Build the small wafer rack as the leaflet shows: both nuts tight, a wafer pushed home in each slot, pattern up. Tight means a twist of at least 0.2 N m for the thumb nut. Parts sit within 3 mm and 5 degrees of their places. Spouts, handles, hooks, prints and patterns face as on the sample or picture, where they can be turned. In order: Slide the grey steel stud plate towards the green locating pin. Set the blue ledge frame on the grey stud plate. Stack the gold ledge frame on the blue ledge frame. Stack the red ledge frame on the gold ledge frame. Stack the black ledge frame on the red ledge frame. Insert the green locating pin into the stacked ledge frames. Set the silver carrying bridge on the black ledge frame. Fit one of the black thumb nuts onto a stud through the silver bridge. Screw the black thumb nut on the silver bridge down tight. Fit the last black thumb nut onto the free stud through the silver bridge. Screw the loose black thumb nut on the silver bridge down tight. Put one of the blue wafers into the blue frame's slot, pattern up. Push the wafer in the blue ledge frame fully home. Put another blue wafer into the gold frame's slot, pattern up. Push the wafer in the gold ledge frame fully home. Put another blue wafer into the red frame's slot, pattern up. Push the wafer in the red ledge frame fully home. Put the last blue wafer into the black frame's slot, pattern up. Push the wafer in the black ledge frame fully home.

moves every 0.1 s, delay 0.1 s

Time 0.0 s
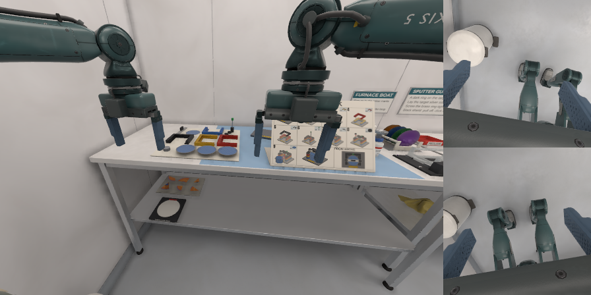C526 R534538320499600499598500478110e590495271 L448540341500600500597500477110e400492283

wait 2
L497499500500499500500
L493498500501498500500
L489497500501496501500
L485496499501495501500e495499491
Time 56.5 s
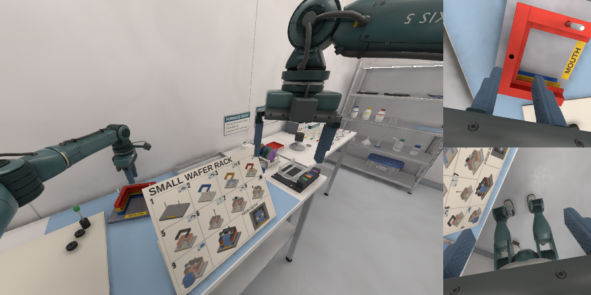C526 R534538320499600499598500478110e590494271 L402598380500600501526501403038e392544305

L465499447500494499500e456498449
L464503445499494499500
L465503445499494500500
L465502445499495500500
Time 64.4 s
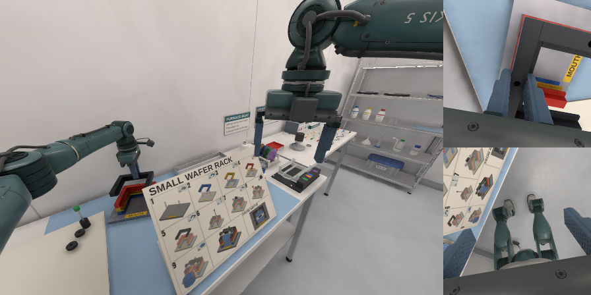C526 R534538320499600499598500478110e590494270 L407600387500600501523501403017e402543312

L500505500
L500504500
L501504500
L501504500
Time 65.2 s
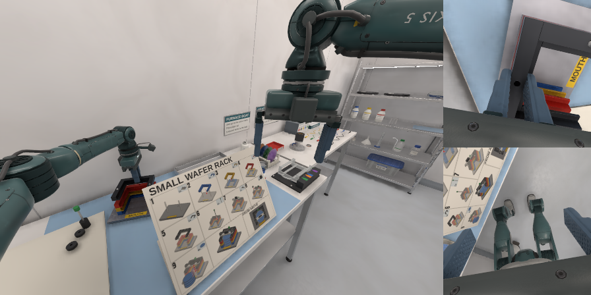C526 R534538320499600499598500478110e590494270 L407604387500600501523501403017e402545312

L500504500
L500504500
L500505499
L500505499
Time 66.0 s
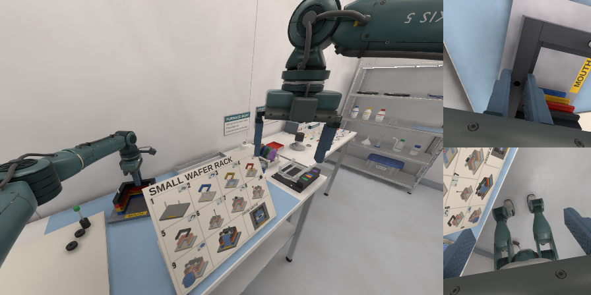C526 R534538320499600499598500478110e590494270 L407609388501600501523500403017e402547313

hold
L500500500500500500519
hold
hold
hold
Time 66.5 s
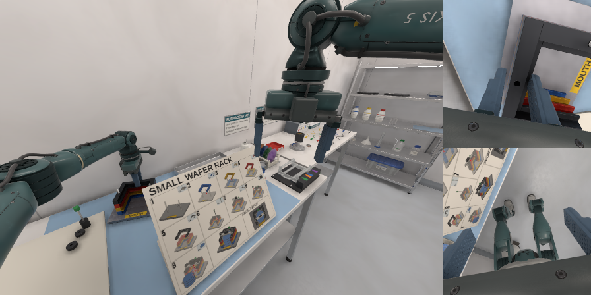C526 R534538320499600499598500478110e590494271 L407609388501600501524500403036e402547313

hold
hold
L500493500
L500481500e497489498
L493473491500498500500e487485491
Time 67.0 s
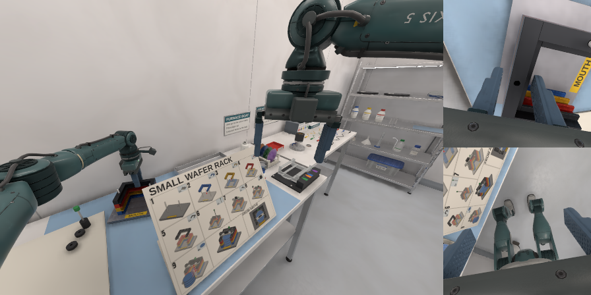C526 R534538320499600499598500478110e590494270 L407607388501600501523500403036e402545312

L481473477500494500500e471486478
L470479465500490500500
L464488457500488500500
L461493454500487500500
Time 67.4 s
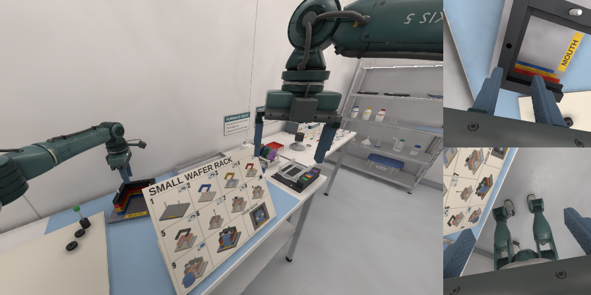C526 R534538320499600499598500478110e590494271 L398597377500600501534501406036e387541299

L461495454499487500500
L462495455499487499500
L462495455499487500500
L468500463500489500500
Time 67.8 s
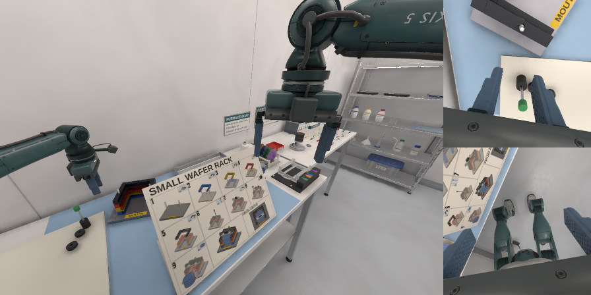C526 R534538320499600499598500478110e590494271 L383594359500600501549501413036e376543284

L480509476500493500500
L490511489499497500500
L497506496
hold
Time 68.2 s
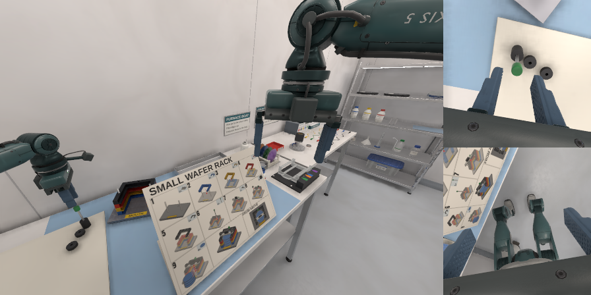C526 R534538320499600499598500478110e590494271 L373597348500600501559501419036e371544272

hold
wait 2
L500500501
L500501501
L500501501
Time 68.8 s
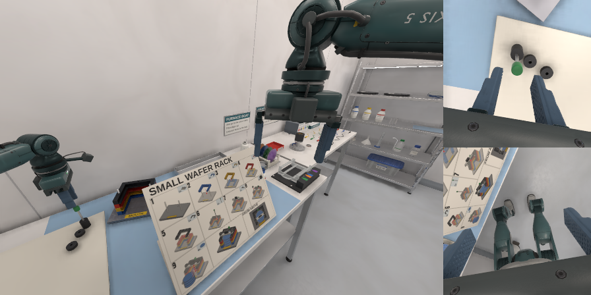C526 R534538320499600499598500478110e590494271 L373597348500600500559500419036e371544273

hold
hold
L500509500
L500518499
L500519499
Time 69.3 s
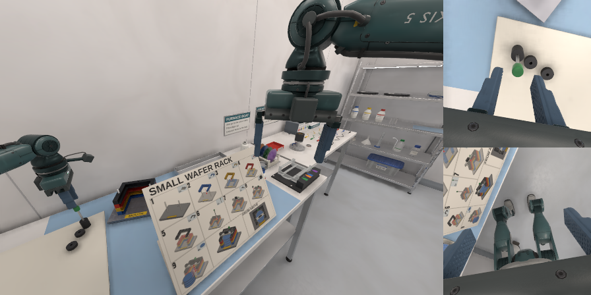C526 R534538320499600499598500478110e590494271 L373600348500600500559500419036e371544273

L500515500
L501508500
L500503500
hold
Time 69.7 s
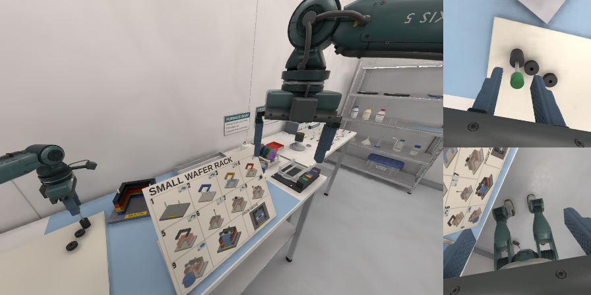C526 R534538320499600499598500478110e590494271 L373605348500600500559500419036e371545273

hold
L500500500500499500464
hold
hold
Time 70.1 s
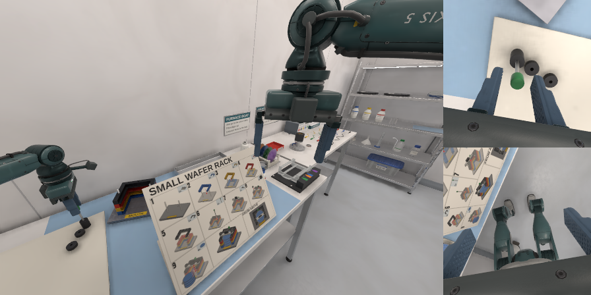C526 R534538320499600499598500478110e590494271 L373605348500600500559500420034e371545273

hold
hold
hold
L500497500
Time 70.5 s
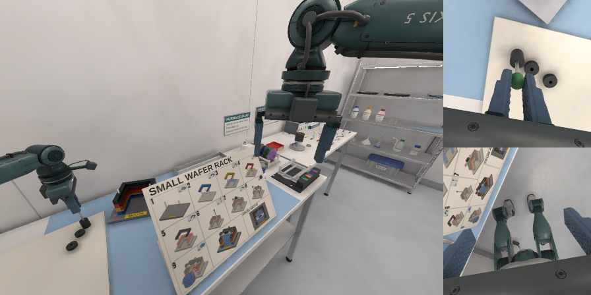C526 R534538320499600499598500478110e590494271 L373605348500600500560500420015e371545273

L500486500
L500472500
L501457500
L502446502500501500500
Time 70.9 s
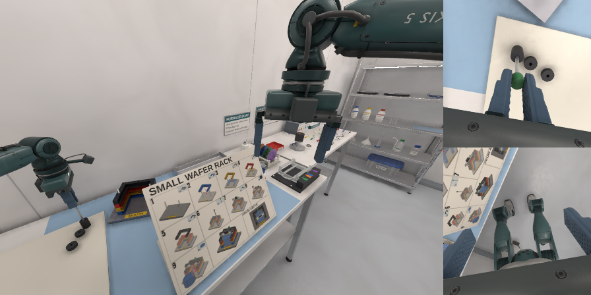C526 R534538320500600499598500478110e590494271 L373594348500600501560500420015e371544273

L510447511500504500500
L519456523500507500500e513487529
L530474536499510500500e519485538
L537489544500512501500e525486545
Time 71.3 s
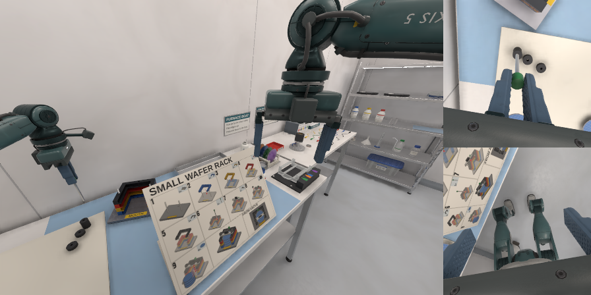C526 R534538320500600499598500478110e590494271 L379576355501600501554500416015e374541280

L539499547500513501500e530489544
L539499547501513500500
L539499546501513500500
L538501544500513500500
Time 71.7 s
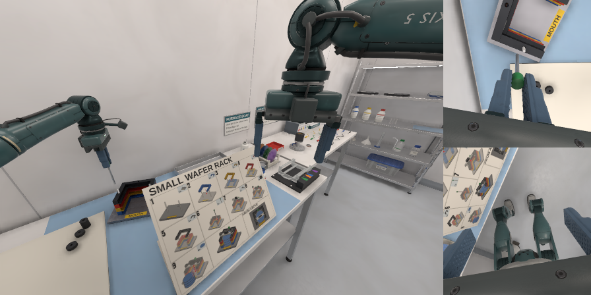C526 R534538320500600499598500478110e590494271 L398575377500600500534500406015e392535304

L529507534500510500500
L518513522501506500500
L507518511501503500500
L502519504
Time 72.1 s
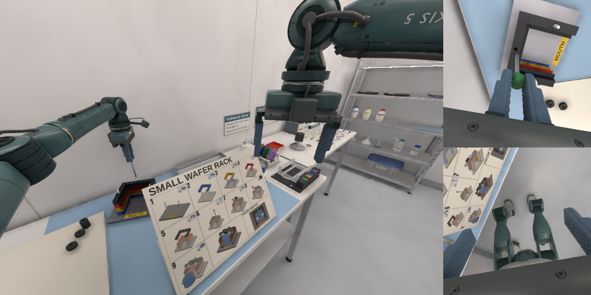C526 R534538320500600499598500478110e590494271 L407579388500600500523500403015e404536313

L500512500
L499504499
hold
L500500500
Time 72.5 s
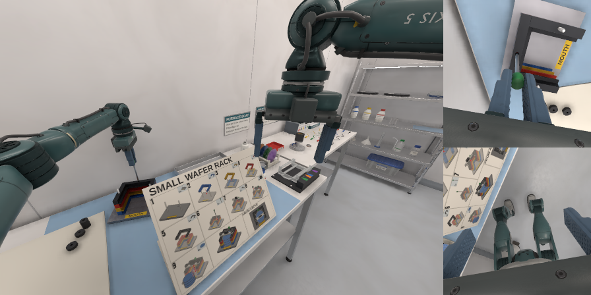C526 R534538320499600499598500478110e590494271 L407583388500600500523500403015e403537313

hold
L500502500
L500504500
L500506500
L500506500
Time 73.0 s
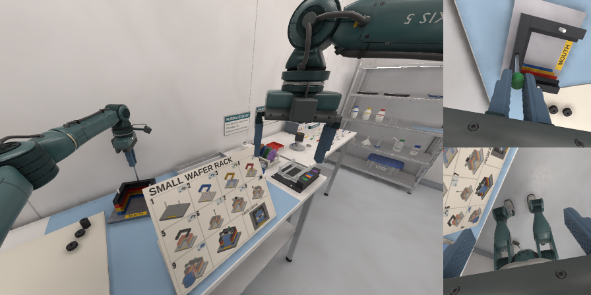C526 R534538320499600499598500478110e590494271 L407584388500600500523500403015e403538313

L500505500
L500505500
L500505500
L500506500
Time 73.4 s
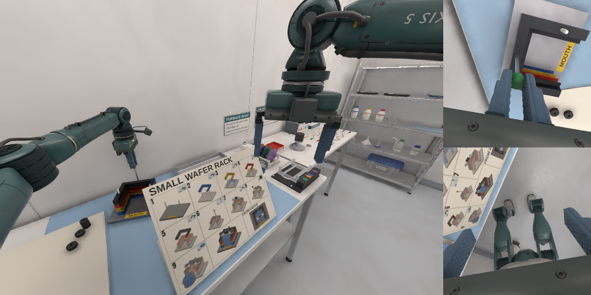C526 R534538320499600499598500478110e590494271 L407587388500600500523500403015e403539313

L500506500
L500505500
L500505500
L500505500
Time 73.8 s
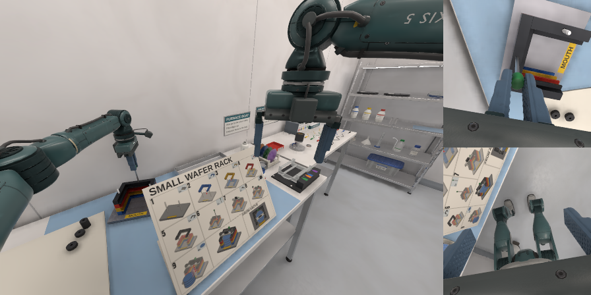C526 R534538320499600499598500478110e590494271 L407589388500600500523500403015e403540313

L500505500
L500505500
L500506500
L500506500
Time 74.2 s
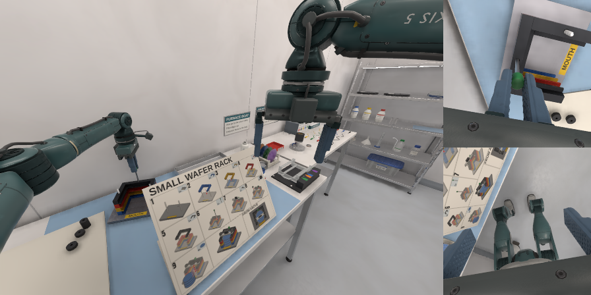C526 R534538320499600499598500478110e590494271 L407591388500600500523500403015e403541313

L500505500
L500505500
L500505500
L500506500
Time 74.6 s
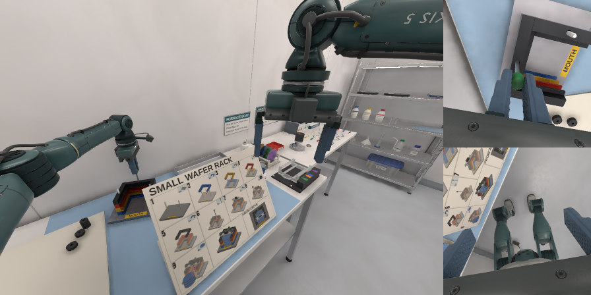C526 R534538320499600499598500478110e590494271 L407594388500600501523500403015e402542313

L500506500e500500500
L500505500e500498500
L500505500
L500505500
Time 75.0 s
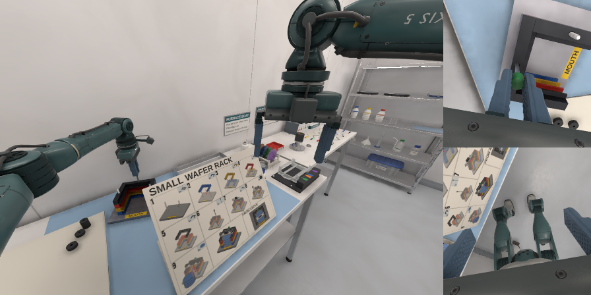C526 R534538320499600499598500478110e590494271 L407596388500600501523500403015e402542313

L500506500
L500506500
L500505500
L500505500
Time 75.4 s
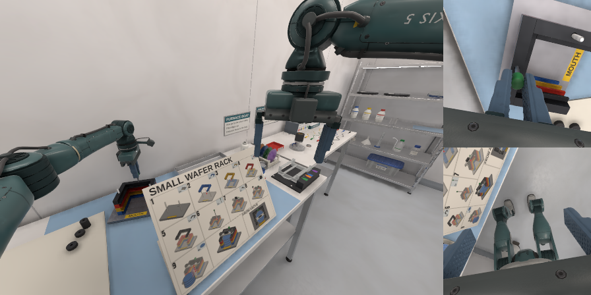C526 R534538320499600499598500478110e590494271 L407599388500600500523500403015e402544313

L500505500
L500505500
L500506500
L500506500
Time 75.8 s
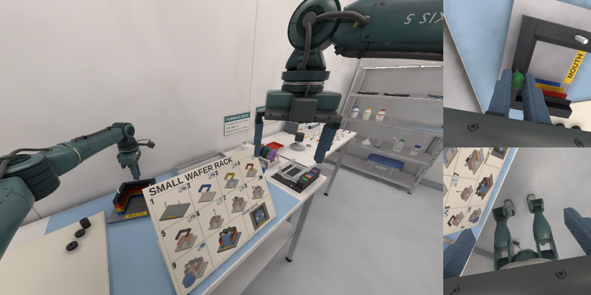C526 R534538320499600499598500478110e590494271 L407601388500600501523500403015e402544313

L500505500
L500505501
L500505501
L500505500
